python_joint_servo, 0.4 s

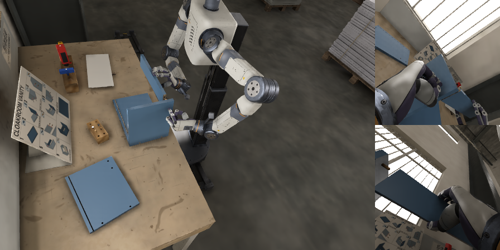R joints 18 1 -94 95 -109 -82 92, 338 172 1087, 97 22 0, 0 2 100, 75, tips 16 5 125, 21 96 127, 4 94 125, -12 94 122, -28 93 108. L joints 44 106 -117 117 61 70 88, 296 387 1089, 48 -87 6, -88 -48 1, 0, tips 21 -44 80, 17 -47 124, 6 -44 75, -10 -40 66, -23 -39 60. Torso joints 814. Base. Camera 513 1099 1888, -27 -59 -76, -96 23 16
right.servo_j([0.320, 0.012, -1.649, 1.650, -1.897, -1.430, 1.601])
right.gripper.move(0.075)
right.move_thumb(0.016, 0.005, 0.125)
right.move_index(0.021, 0.096, 0.127)
right.move_middle(0.004, 0.094, 0.125)
right.move_ring(-0.012, 0.094, 0.122)
right.move_little(-0.028, 0.093, 0.108)
left.servo_j([0.769, 1.856, -2.050, 2.048, 1.067, 1.218, 1.538])
left.gripper.move(0.000)
left.move_thumb(0.021, -0.044, 0.080)
left.move_index(0.017, -0.047, 0.124)
left.move_middle(0.006, -0.044, 0.075)
left.move_ring(-0.010, -0.040, 0.066)
left.move_little(-0.023, -0.039, 0.060)
torso.move(0.814)
base.move(0.000, 0.000, 0.000)

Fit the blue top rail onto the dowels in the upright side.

right.servo_j([0.317, -0.008, -1.649, 1.631, -1.897, -1.428, 1.601])
right.gripper.move(0.059)
right.move_thumb(0.015, 0.039, 0.120)
right.move_index(0.021, 0.084, 0.128)
right.move_middle(0.005, 0.080, 0.124)
right.move_ring(-0.011, 0.088, 0.122)
left.servo_j([0.769, 1.855, -2.050, 2.047, 1.066, 1.219, 1.539])
left.move_index(0.017, -0.048, 0.125)
